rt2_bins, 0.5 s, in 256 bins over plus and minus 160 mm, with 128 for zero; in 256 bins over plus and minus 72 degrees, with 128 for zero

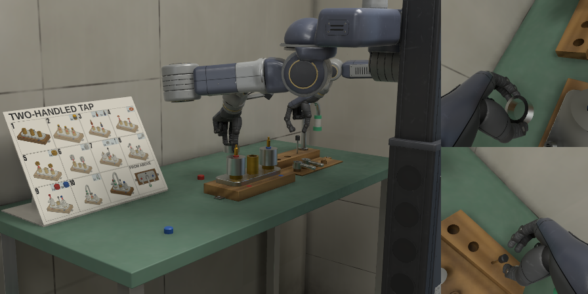R 483 -357 121, 0 0 -100, 98 19 0, 28, tips 15 25 125, 24 68 126, 6 68 125, -10 40 66, -21 39 59. L 502 -21 111, 2 0 -100, -83 55 -1, 42, tips 15 -17 124, 24 -74 126, 6 -74 125, -10 -41 57, -22 -41 52. Base. Camera -678 1372 487, 65 -74 -20, -75 -66 0

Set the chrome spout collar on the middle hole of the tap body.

0 128 128 128 128 128 128 179 128 128 128 128 128 128 128 128 128 128 128 128 128 128 128 55 145 143 129 128 119 182 128 128 128 128 128 128 128 128 128 128 127 127 127 127 127 128 128 128
